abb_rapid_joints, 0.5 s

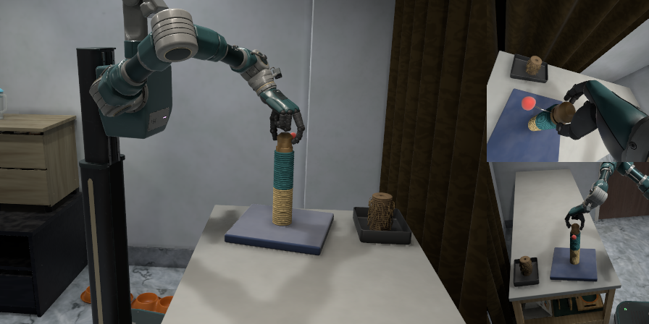R joints 124 28 -115 112 77 -79 102, 531 -39 284, 0 0 -100, 95 -32 0, 50, tips 16 14 124, 24 79 125, 6 80 125, -10 40 64, -22 39 56. Torso joints 658. Base. Camera 817 -1364 574, -29 92 -26, 95 30 1
MoveAbsJ [123.8,28.1,-114.5,112.3,77.5,-78.6,102.4], vmax, fine, tool0;
g_MoveTo 50.1;
Set_thumb [15.6,14.5,124.4];
Set_index [23.8,79.4,125.4];
Set_middle [6.4,79.8,125.1];
Set_ring [-9.9,39.9,64.3];
Set_little [-21.6,39.5,56.3];
Set_torso [658.0];
Set_base [0.0,0.0,0.0];

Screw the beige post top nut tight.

MoveAbsJ [123.8,28.3,-114.5,112.4,77.5,-78.6,102.7], vmax, fine, tool0;
g_MoveTo 38.7;
Set_thumb [14.6,19.4,124.4];
Set_index [23.8,72.6,125.3];
Set_middle [6.4,72.7,125.1];
Set_ring [-9.9,40.0,65.9];
Set_little [-21.2,39.5,58.8];
Set_base [0.0,-0.1,0.0];
